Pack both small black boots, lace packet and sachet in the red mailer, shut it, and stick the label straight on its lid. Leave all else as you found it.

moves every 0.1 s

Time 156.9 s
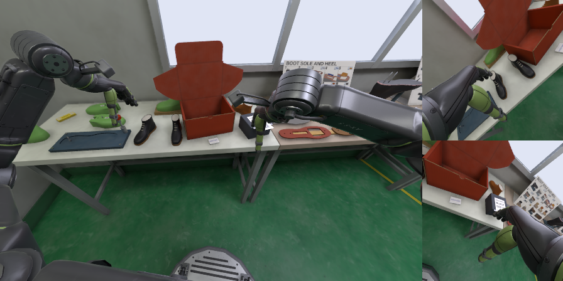C545 R540581335500600500513500599096t515488623i521606624m504606625r487607622l472604602e609550289 L428572353500600499488499401096t515512623i521394624m504394625r487393622l472396602e384568284

R501499499 L501499499
R501497499 L501497499
R501492499e500493500 L501491499e500493500
R501484499e500485500 L501484499e500485500
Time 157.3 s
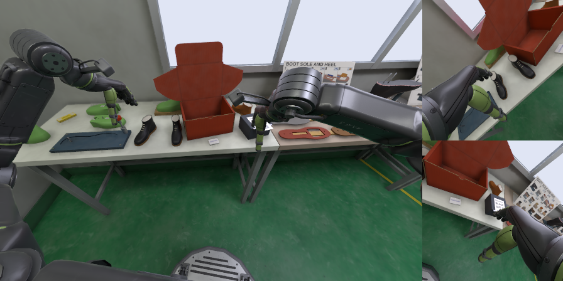C545 R540581335500600499513501599096t515488623i521606624m504606625r487607622l472604602e609551289 L428572353500600499488499401096t515512623i521394624m504394625r487393622l472396602e384569284

R501478499e500479500 L501477499e500480500
R501474499e499476500 L501473498e501477502
R501475499e499478500 L501475498e501479502
R500480498e499483501 L501480499e501483501
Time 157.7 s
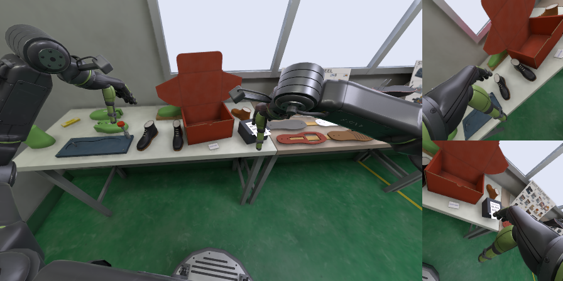C545 R540579335500600499513501599096t515488623i521606624m504606625r487607622l472604602e608550289 L428570353500600499488499401096t515512623i521394624m504394625r487393622l472396602e384568285

R500480498e500482501 L501480499e501481501
R501478499e500478500 L501477499e500478500
R501478499e500479500 L501477499e500479500
R501479499e500480500 L501478499e500480500
